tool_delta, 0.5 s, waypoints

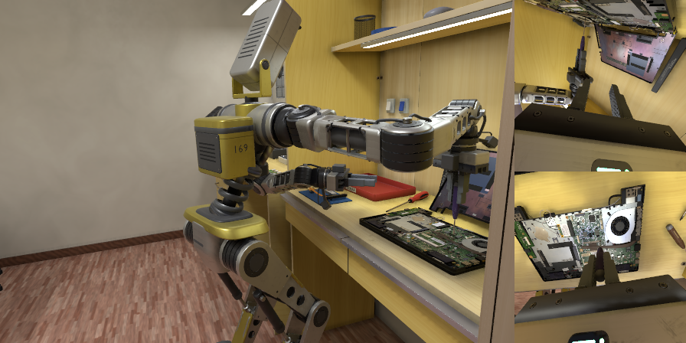R 482 272 796, 0 100 0, 40 0 -92, 13. L 323 260 952, 90 0 -43, 43 0 90, 36. Base. Camera 399, -1 22 98, 100 5 0

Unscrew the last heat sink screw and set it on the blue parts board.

R500500500500500633487 L500500500
